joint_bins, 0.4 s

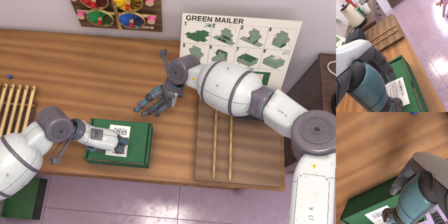R joints 99 19 -111 73 -52 63 -72, 679 125 944, -44 82 -37, 2 -40 -92, 19, tips 21 29 153, 23 82 155, 9 54 92. L joints 57 64 -54 114 98 -65 -51, 532 231 967, 0 -1 -100, -3 100 -1, 41, tips 21 -25 153, 29 -87 155, 6 -87 155. Torso joints 539. Base. Camera 280 18 2100, 32 1 -95, 2 -100 0

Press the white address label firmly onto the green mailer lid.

122 122 128 123 126 124 129 26 128 132 128 128 125 127 128 127 127 123 122 125 123 125 132 121 68 128 122 128 128 129 128 128 130 128 128 128 128 128
